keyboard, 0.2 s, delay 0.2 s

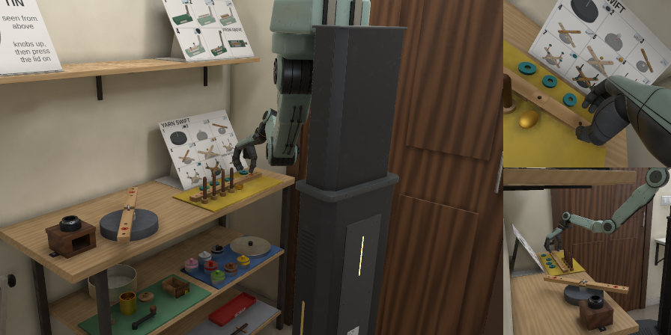R -12 616 1917, 0 100 -1, -78 0 62, 42, tips 19 26 148, 30 86 150, 8 86 150, -13 48 80. Base. Camera 1504, 1 30 95, 100 -2 0

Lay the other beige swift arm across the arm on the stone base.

> f2
